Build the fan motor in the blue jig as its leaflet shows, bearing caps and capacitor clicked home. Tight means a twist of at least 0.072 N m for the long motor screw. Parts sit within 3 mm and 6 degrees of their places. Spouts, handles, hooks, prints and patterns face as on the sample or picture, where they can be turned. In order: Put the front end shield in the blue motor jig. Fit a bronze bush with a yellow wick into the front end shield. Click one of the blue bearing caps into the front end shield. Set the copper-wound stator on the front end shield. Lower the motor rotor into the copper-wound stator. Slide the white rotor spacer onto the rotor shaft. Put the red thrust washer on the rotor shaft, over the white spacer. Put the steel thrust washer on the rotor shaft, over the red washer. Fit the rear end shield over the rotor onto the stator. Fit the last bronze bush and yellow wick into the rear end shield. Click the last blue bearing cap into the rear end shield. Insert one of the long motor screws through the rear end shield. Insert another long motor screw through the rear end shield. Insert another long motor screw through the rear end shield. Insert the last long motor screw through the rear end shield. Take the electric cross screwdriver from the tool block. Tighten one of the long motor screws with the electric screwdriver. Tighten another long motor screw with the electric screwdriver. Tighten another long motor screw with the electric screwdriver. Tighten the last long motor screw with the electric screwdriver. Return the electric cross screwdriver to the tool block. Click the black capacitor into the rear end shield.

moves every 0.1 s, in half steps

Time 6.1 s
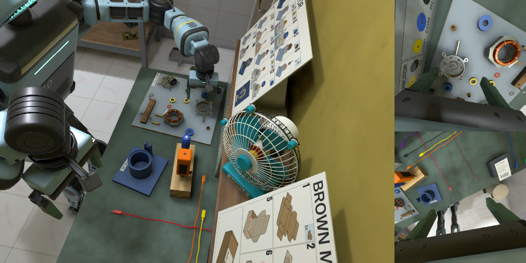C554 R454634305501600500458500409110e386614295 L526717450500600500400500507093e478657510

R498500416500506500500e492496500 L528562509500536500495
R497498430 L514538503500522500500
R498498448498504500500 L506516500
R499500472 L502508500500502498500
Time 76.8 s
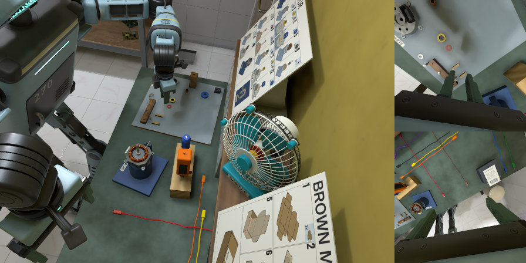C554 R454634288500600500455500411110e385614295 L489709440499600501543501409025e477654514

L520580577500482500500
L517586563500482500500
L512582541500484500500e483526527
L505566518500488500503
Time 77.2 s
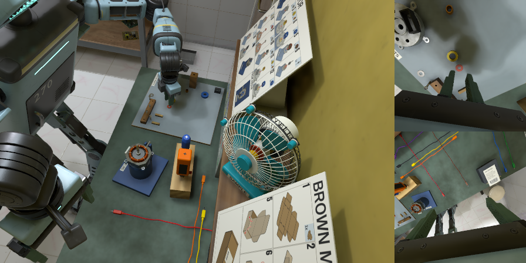C554 R454634288501600499455500411110e385614295 L492727452500600501553501415025e471661525

L502544506
L500526502500498500500
hold
L500502500
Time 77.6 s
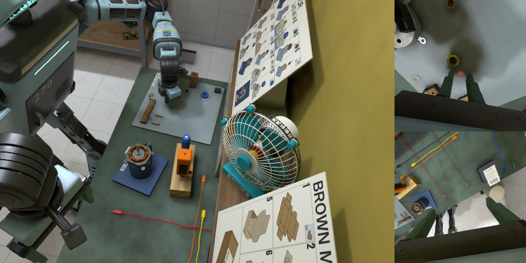C554 R454634288500600500455500411110e385614295 L492732453499600501555501416028e471663525

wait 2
L502508500
L502514500
L500514502
L500510500
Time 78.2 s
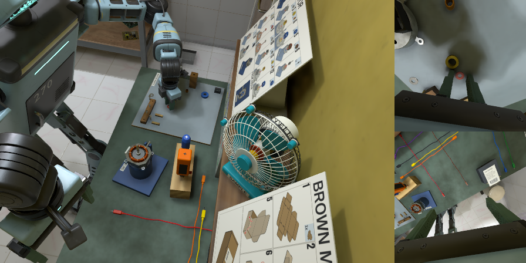C554 R454634288500600500455500411110e385614295 L492734453500600501555501416028e471664525

L500506500
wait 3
L500500500
hold
hold
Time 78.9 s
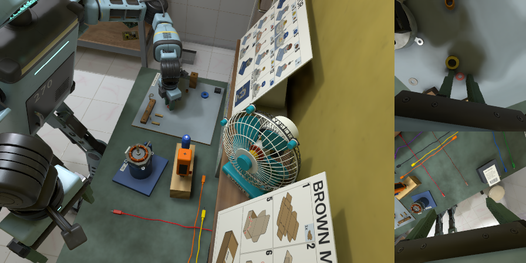C554 R454634288500600500455500411110e385614295 L492735453499600501555501416028e471665525

L500500500500500500484
hold
hold
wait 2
L500500498500500500490
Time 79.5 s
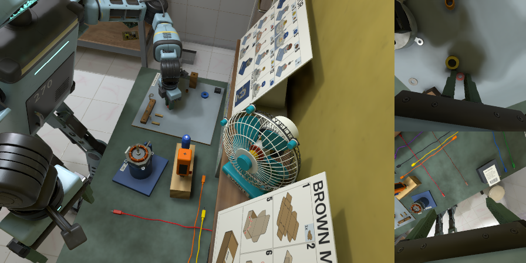C554 R454634288500600500455500411110e385614295 L492735453499600501555501416019e471665525

hold
L500500500
hold
L498494494
L495480484500504500500
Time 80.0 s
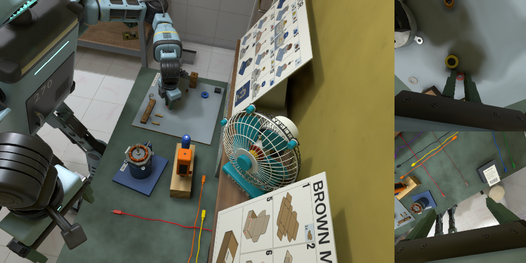C554 R454634288500600499455500411110e385614295 L492734452499600501555501416019e471665524

L490462461500510500500
L483450435500516500500
L478446417500520500500e531478431
L476444409500522500500
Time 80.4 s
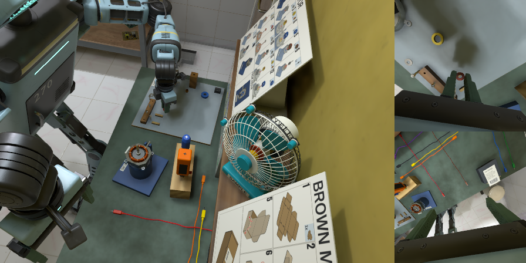C554 R454634288500600499455500411110e385614295 L488723437500600501543501410019e476661515

L474442407500522500500
L474444407500522500500
L476444407500522500500
L474442407500522500500e510468406
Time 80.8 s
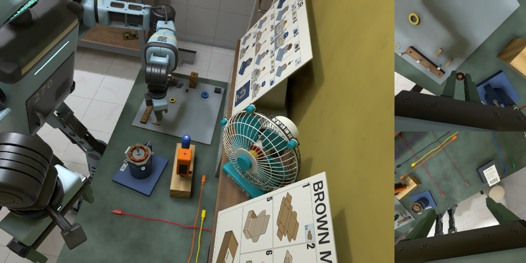C554 R454634288500600499455500411110e385614295 L483710416499600501528501404019e481657495

L474444407500522500500e504466406
L476444407500522500500e498468406
L475444405498522500500e492470406
L476442407498520500500
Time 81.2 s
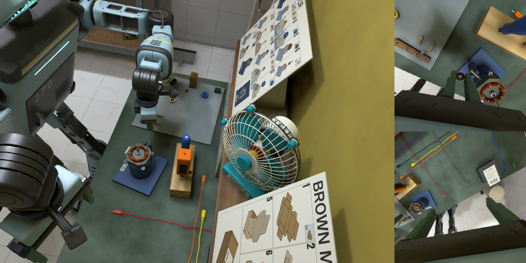C554 R454634288500600499455500411110e385614295 L478698395499600501511501401019e481650474

L476446407500522500500
L474450407500524500500
L476460413500522498500
L481480427498520498500
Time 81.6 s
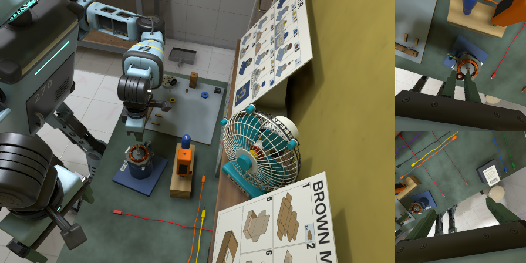C554 R454634288500600499455500411110e385614295 L472688376500600501495501400019e475644454

L488498451498516500500
L495510480
L500512496500502500500
hold
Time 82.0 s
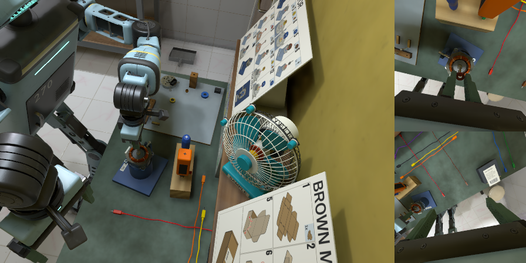C554 R454634288500600499455500411110e385614295 L472689372499600501489501401019e472644448

hold
hold
L498504502
L498508502
L500512502
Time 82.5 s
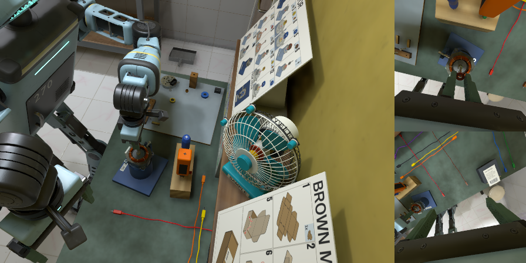C554 R454634288500600499455500411110e385614295 L471691372499600501489501401019e472645448

L500514500e500500500
L500524500
L500532500
L500542500
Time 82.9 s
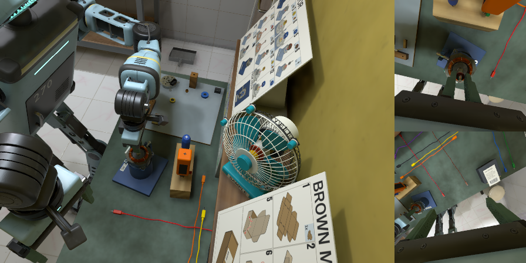C554 R454634288500600500455500411110e385614295 L471696372499600501489501401019e472647448

L500540500
L500532500
L498520500
L500510500
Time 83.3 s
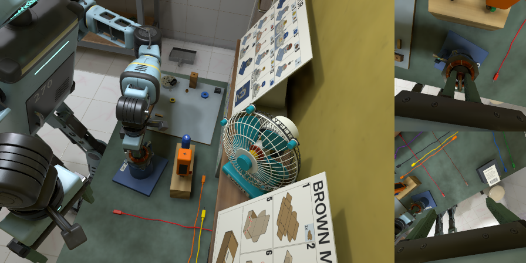C554 R454634288500600500455500411110e385614295 L471702372500600501489501401019e472651448

hold
hold
hold
L500502500500500500510
L500502500500500500506
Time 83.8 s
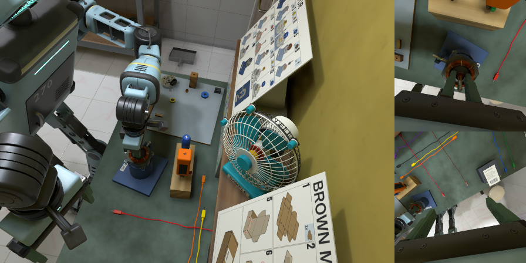C554 R454634288500600500455500411110e385614295 L471702372500600501489501401027e472651448

hold
hold
hold
hold
L500478500500504500500
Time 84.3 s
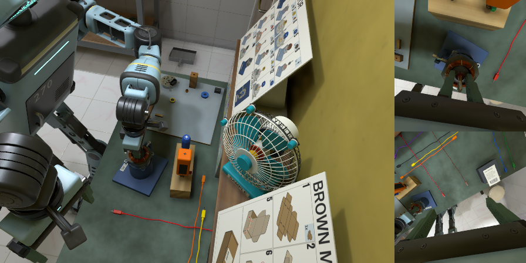C554 R454634288500600500455500411110e385614295 L471703372500600501489501401025e472651448

L500450500500506500500
L500418504500510500500
L499400516500516500500e504442510
L502406546500522500500e516446541
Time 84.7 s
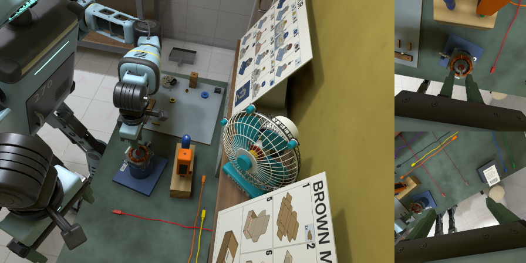C554 R454634288500600500455500411110e385614295 L471687373500600501481500402025e472642449

L502434578500526500500e527466569
L501480600500526500500
L501524610500522500500
L501552614502518502500
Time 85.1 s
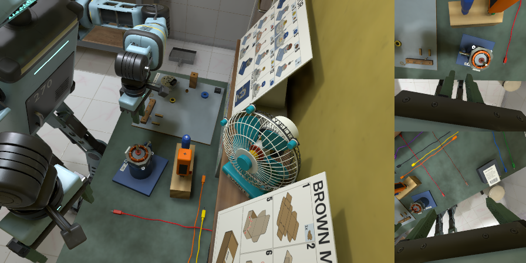C554 R454634288500600500455500411110e385614295 L471681393500600500463500407025e479640468

L501558610502516502500
L499560608502516500500
L499560608500516500500e501534608
L501558608500516500500e493530612
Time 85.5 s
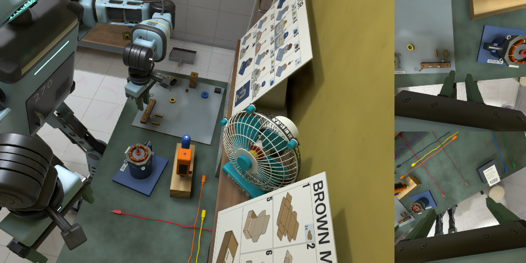C554 R454634288500600500455500411110e385614295 L471693417500600500452500412025e481649492

L501558608502516502500e485530611
L499558608502516502500
L499558608500516500500
L501558606500516500500
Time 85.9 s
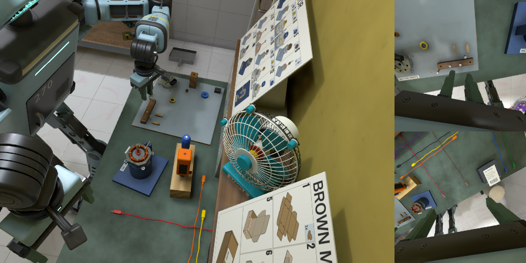C554 R454634288500600500455500411110e385614295 L471706441500600500442500419025e476656517

L501560604502516500503
L499568598502516500500
L500574590500516500500
L501574566500516500500e453510558
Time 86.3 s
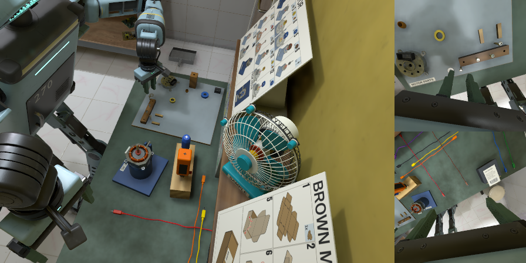C554 R454634288500600500455500411110e385614295 L471721462500600500432500427028e463661539

L500568542500512500500
L501548520500508500500
L500526506
L500510500
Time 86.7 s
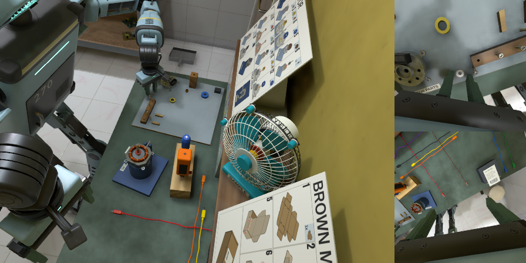C554 R454634288500600500455500411110e385614295 L471732469500600501427500431028e458663543

hold
hold
L500506500
L502514500
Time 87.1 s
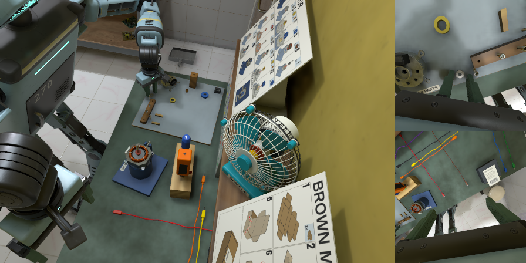C554 R454634288500600500455500411110e385614295 L471733469500600501427500431028e459663543

L502514500
L500510500
hold
L500502500
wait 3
L500500500
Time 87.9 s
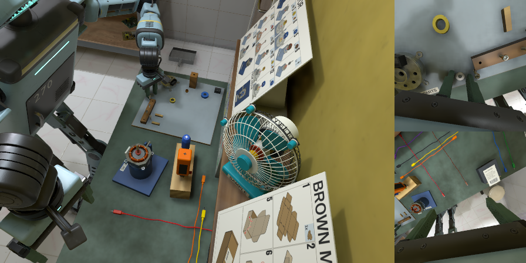C554 R454634288500600500455500411110e385614295 L471735469500600501427500431028e459664542

hold
hold
L500500500500500500484
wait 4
L500500500500500500493
hold
hold
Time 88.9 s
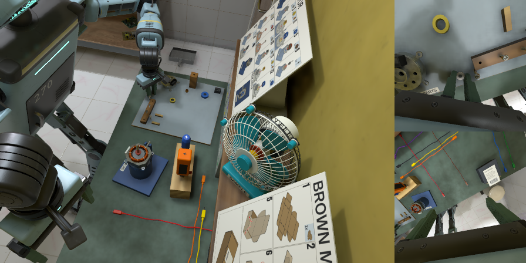C554 R454634288500600500455500411110e385614295 L471735469500600501427500431018e459664542

L500478498
L500454492500498500500
L501430474500496500500
L500418454502496500500
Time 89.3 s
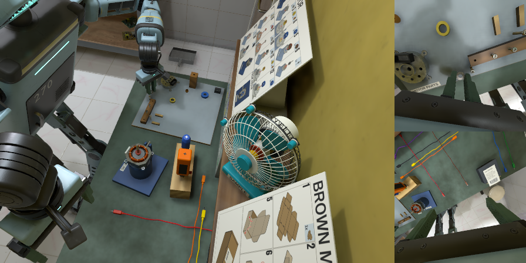C554 R454634288500600499455500411110e385614295 L471726466500600500429500430018e460661541

L499420428502494500500e553476436
L498434410500494500500e560478415
L499446400500496500500e559484403
L499454394500496502500e553488392
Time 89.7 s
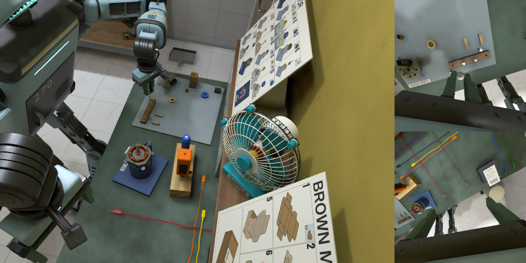C554 R454634288500600499455500411110e385614295 L471710447500600501431501427018e473657524

L499458392498494500500e543486390
L499462392498494500500e533484389
L499462390500496500500e525482387
L499462390500496500500e515478387
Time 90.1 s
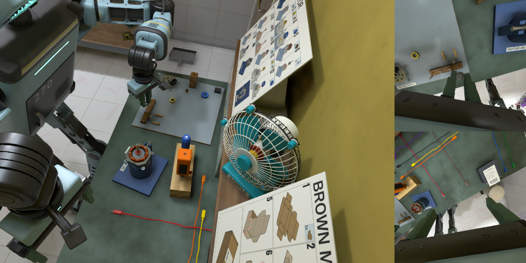C554 R454634288500600499455500411110e385614295 L471701423500600501434501425018e481653499

L499462390498496500500
L499462392498496498500
L499462392500496500500
L499462390498494500500
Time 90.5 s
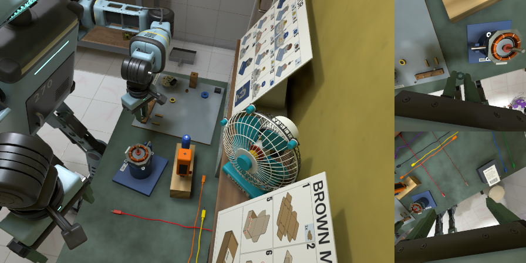C554 R454634288500600499455500411110e385614295 L471693399499600501437500423018e481648474

L499464390498494498500
L499472394498496498500
L500486408498496498500e466480414
L501502430498496500500e471488435
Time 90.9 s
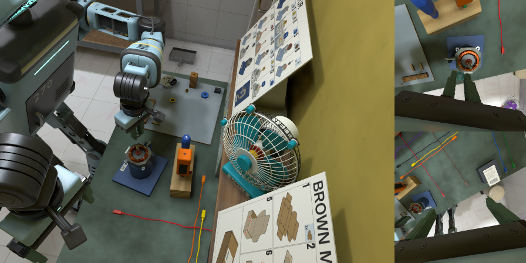C554 R454634288500600499455500411110e385614295 L471687377499600501440500420018e474644452

L502512462
L503514488
L502510500500500498500
hold
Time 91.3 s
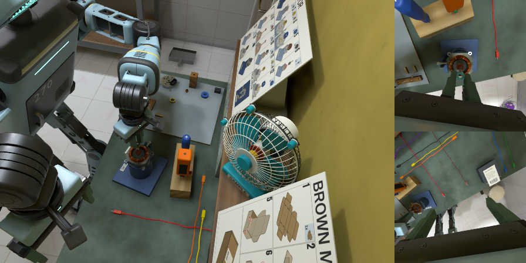C554 R454634288500600499455500411110e385614295 L471689372500600500441500420018e472644448

L498500500500500500500
L500500500
hold
L500504500
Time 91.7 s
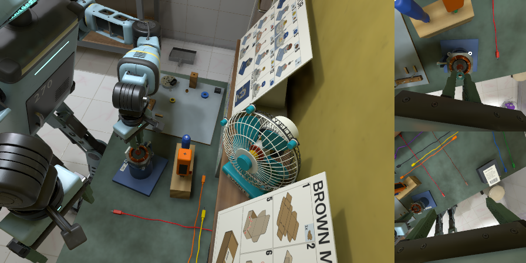C554 R454634288500600499455500411110e385614295 L471689372500600500441500420018e472644448

L498508502
L498512502
L500514500
L502524500
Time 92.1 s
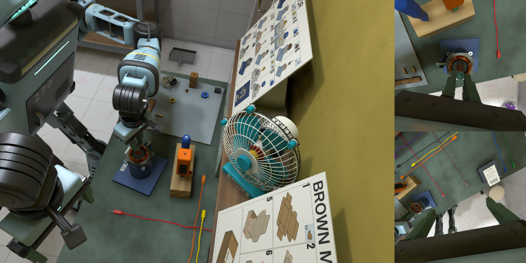C554 R454634288500600500455500411110e385614295 L471692372500600500441500420018e472646448

L500534500
L500538500
L500536500
L500530500
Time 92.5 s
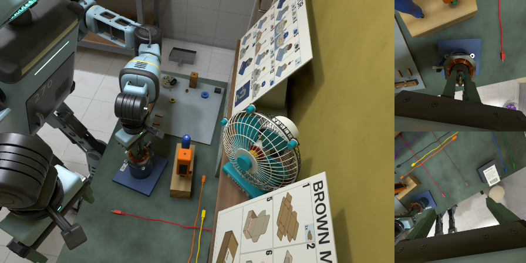C554 R454634288500600500455500411110e385614295 L471700372500600500441500420018e472650448

L500520500
L500510500
hold
hold
L500502500500500500510
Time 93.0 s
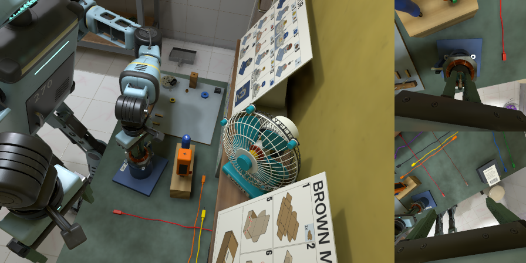C554 R454634288500600499455500411110e385614295 L471702372500600500441500420018e472651449

L500502500500500500507
hold
hold
hold
hold
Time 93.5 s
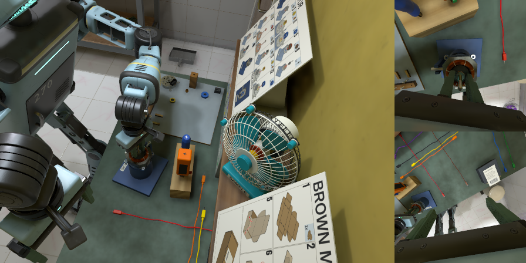C554 R454634288500600500455500411110e385614295 L471702372500600500441500420025e472652449

L500476500
L500450500
L500418504500498500500e500452500
L503400514e502440508
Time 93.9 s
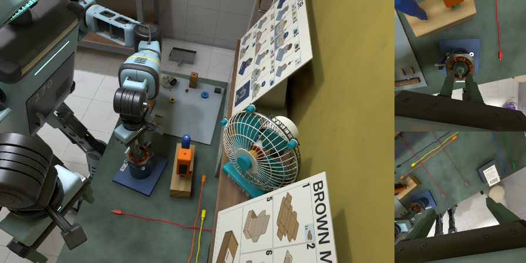C554 R454634288500600500455500411110e385614295 L471692372500600500441500419025e472646449

L508402544500498500500
L512430577500498500500
L519474603e533472598
L521516615502498502506e533488614
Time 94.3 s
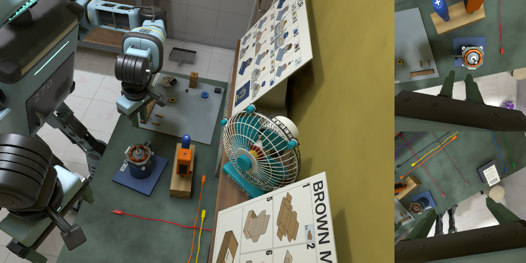C554 R454634288500600500455500411110e385614295 L473677387500600500442500419025e477637463

L519540615502496502500e527514613
L517550611502498502507
L517550609500498500500
L519552611500498500507
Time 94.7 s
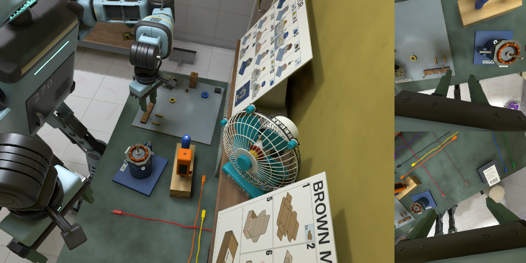C554 R454634288500600500455500411110e385614295 L477686411500600500444500417037e481642488

L519552613
L519552613502498500506e483526611
L517550609e475520609
L517548609502498500507e465522608
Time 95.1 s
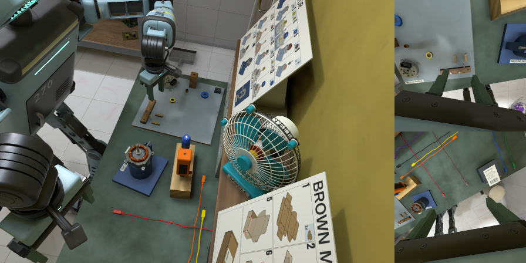C554 R454634288500600500455500411110e386614295 L480696433500600500445500417050e478649513

L517548609e455522608
L519548609500498500506e447518600
L519552609e441518595
L519550611502498500507e438514587
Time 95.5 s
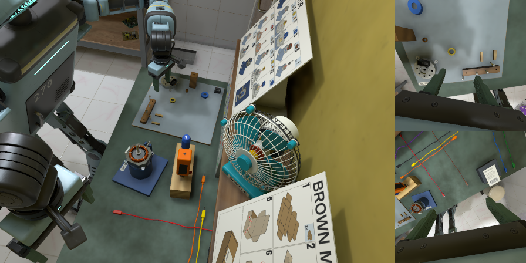C554 R454634288500600500455500411110e385614295 L485709461500600500446500416063e466653535

L519548609e434508581
L517550605500498500506
L516546593
L511540573500500500510
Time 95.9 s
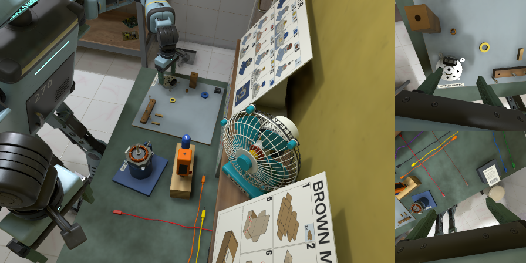C554 R454634288501600500455500411110e385614295 L488720483500600500447500415076e452655550

L508530542
L503520516
L502510502
hold
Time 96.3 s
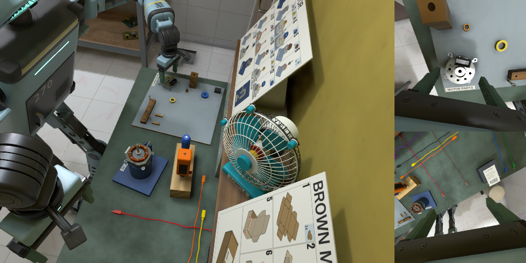C554 R454634288500600500455500411110e385614295 L489724489500600500447500415086e448655553

hold
hold
L500512500
L500526500
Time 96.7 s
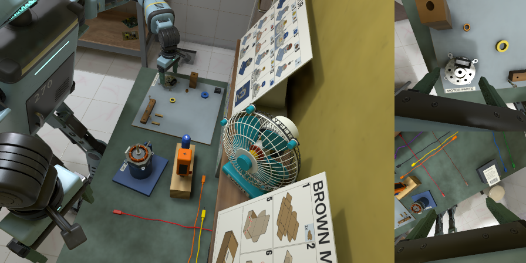C554 R454634288500600500455500411110e385614295 L489726489500600501447500415086e449656553

L500536500
L500536498500498500500
L500528500
L500516500
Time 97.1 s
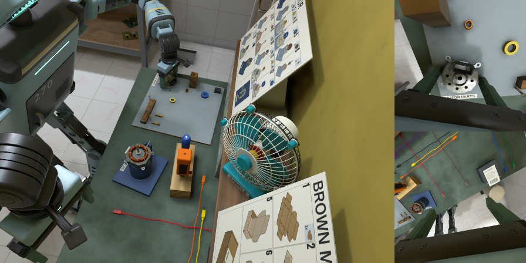C554 R454634288500600500455500411110e385614295 L489733489500600501447501415086e450658552

hold
hold
L500500500500500500485
hold
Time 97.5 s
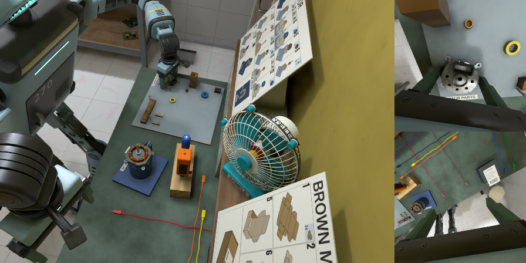C554 R454634288500600500455500411110e385614295 L489733489500600501447501415079e450658552

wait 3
L500500500500500500495
hold
hold
L500478500500510500500
L500452500500520500500
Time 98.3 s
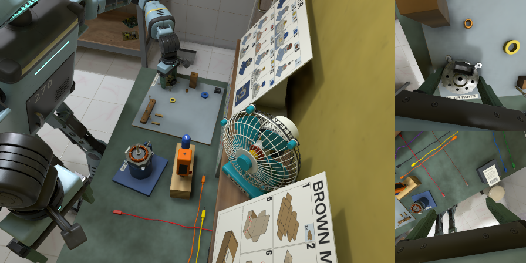C554 R454634288500600500455500411110e385614295 L489732489500600501445500417075e449658552

L500422500500536500500
L500400498500550500500
L500392494500556500500e500468502
L499396488502560500500e510468492
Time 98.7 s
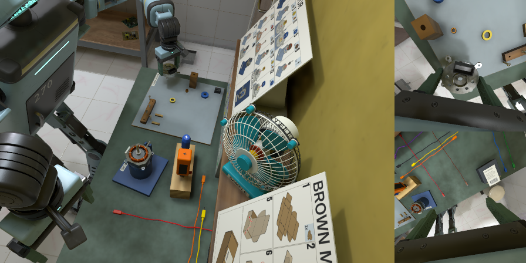C554 R454634288500600500455500411110e385614295 L489712489500600500420500440075e448652554

L495408474502560500500
L494422460500560500500
L493436446500560502500
L489448431500560502500
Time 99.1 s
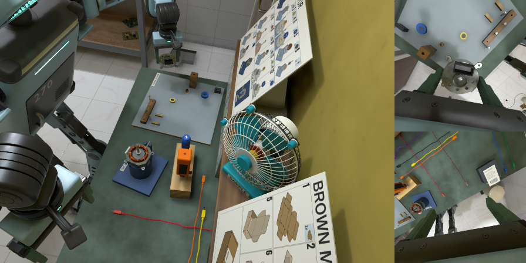C554 R454634288500600499455500411110e385614295 L487694480500600500402500482075e454648549

L486464415500558500500
L485476401500558500500e561484429
L483486393500560500500e562484417
L481490387500560500500
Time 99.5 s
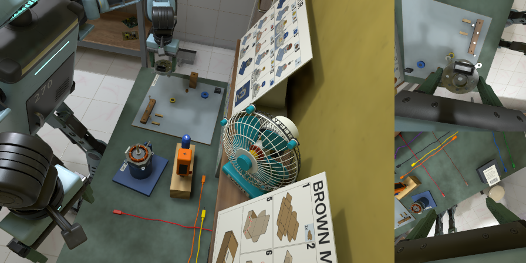C554 R454634288500600499455500411110e385614295 L484688459499600501404499527075e468645533

L481492385500560500500
L481492385498558500500
L481492385498558500500
L481494385500558500500e529490389
